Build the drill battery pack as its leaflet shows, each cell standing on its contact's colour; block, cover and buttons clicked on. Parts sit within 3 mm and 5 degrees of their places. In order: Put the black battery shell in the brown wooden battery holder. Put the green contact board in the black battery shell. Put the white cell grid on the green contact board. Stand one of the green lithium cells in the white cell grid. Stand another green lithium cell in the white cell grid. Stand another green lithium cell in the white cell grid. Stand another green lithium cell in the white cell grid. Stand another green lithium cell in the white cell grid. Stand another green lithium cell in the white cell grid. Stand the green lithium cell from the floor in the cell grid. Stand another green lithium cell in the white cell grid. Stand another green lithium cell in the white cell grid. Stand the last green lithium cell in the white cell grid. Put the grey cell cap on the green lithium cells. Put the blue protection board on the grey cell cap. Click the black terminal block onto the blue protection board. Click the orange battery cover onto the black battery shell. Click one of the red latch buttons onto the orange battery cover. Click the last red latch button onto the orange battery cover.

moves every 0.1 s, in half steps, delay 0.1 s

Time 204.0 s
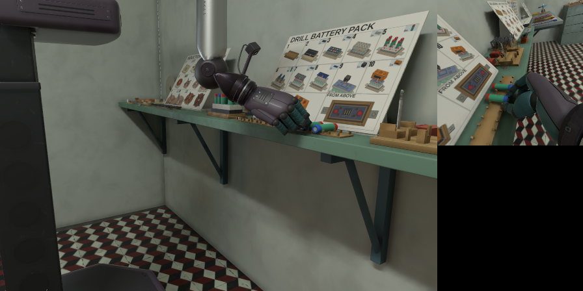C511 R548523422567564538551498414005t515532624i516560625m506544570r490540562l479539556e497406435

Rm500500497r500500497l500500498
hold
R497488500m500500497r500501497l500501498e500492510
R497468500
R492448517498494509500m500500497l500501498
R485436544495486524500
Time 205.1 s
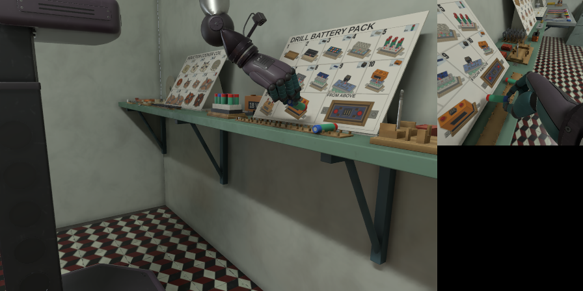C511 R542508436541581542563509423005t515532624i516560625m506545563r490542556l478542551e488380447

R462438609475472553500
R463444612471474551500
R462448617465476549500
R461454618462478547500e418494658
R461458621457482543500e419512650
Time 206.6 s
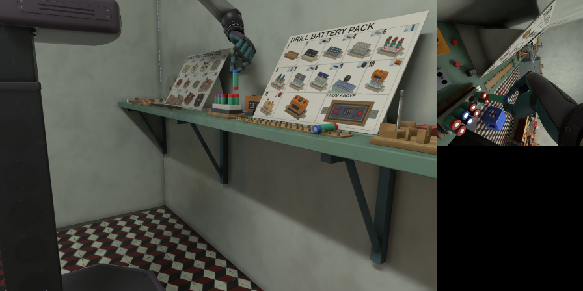C511 R513488508461581457575500434005t515532624i516560625m506545563r490543556l478542551e446388522

hold
hold
hold
hold
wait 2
R502500494
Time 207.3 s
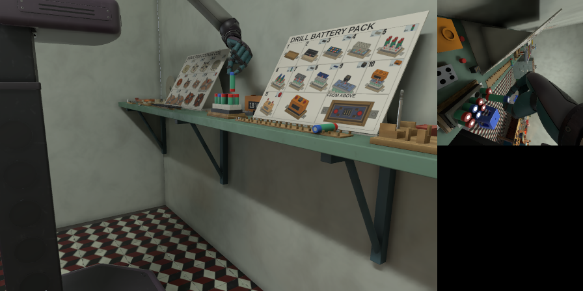C511 R512490512460578451575497434005t515532624i516560625m506545563r490543556l478542551e446393525

Rt503516495i502486495
hold
hold
hold
R498514496
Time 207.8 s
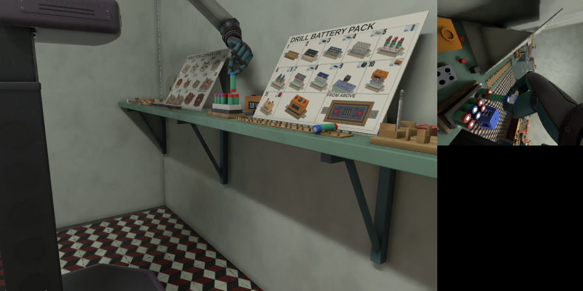C511 R512490511460578451575497434005t516532624i516560625m506545563r490543556l478542551e446393524

R498530496499500502500
R498546496
R500550497499500502500
R500538497
hold
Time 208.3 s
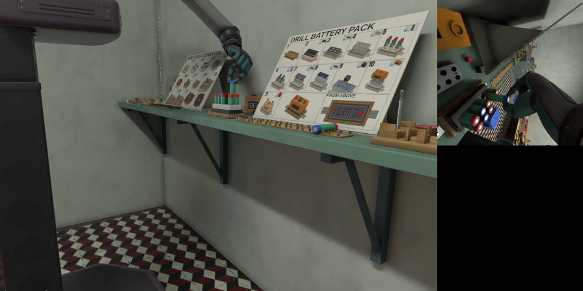C511 R512497511459577451575497434005t516532624i516560625m506545563r490543556l478542551e448398526

hold
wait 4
R498500499
R498504499
R497506498
R500508497
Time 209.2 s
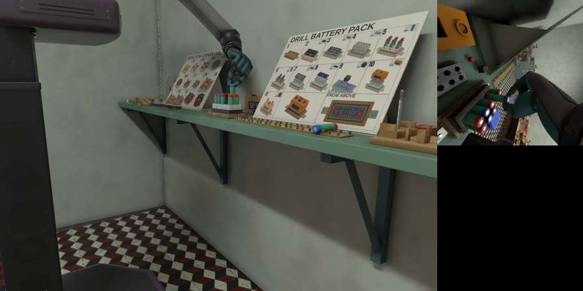C511 R512499511459577451575497434005t516532624i516560625m506545563r490543556l478542551e448400526

R500508497
R501510496
R501510496
hold
R500502497
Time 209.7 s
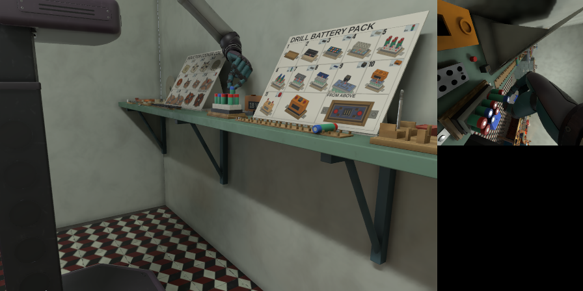C511 R512501511459577451575497434005t516532624i516560625m506545563r490543556l478542551e449402526

hold
hold
hold
R500510497
R500518497t501512496i501489496
R500518497t500504499i500496499
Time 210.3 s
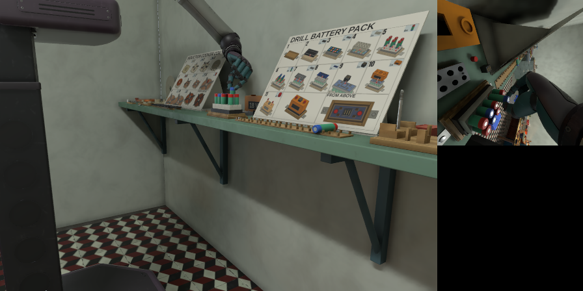C511 R512502511459577451575497434005t516532624i516560625m506545563r490543556l478542551e449403526

Rt500499500i500501500
Rt500497500i500503500
Rt500495500i500505500
hold
Rt500498500
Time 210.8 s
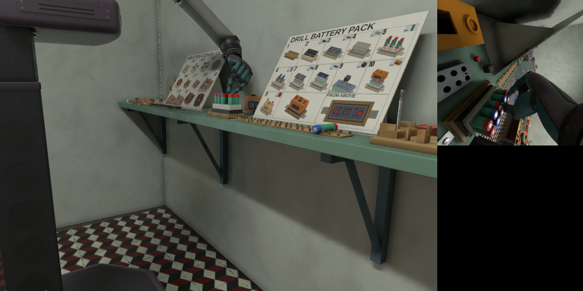C511 R512505511459577451575497434010t515529624i516563625m506545563r490543556l478542551e450404527

Ri500502500
hold
hold
hold
hold
